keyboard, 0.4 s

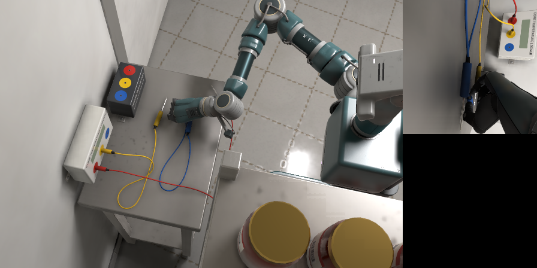R -40 1209 640, -36 67 65, -87 1 -49, 2, tips 17 34 106, 19 58 107, 7 45 63, -10 43 56, -22 42 51. Base. Camera 1211, 3 91 41, 100 -3 0

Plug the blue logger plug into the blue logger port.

> a8 r25 s10 k2 q4 j2 x2 thumb -1 -3 1 index 0 3 1
